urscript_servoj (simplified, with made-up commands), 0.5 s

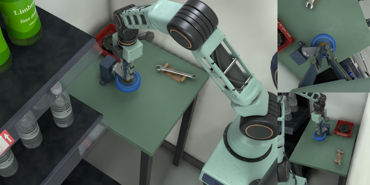R joints -20 35 -33 104 25 48 84, 512 -42 127, -1 0 -100, -94 33 1, 11. Torso joints 418. Camera 5 673 1287, 30 -47 -83, -83 -56 2
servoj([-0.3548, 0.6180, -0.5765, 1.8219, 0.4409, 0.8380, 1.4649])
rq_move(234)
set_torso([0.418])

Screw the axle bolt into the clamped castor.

servoj([-0.5385, 0.7075, -0.8327, 1.8286, 0.6472, 0.9047, 2.4240])
rq_move(241)
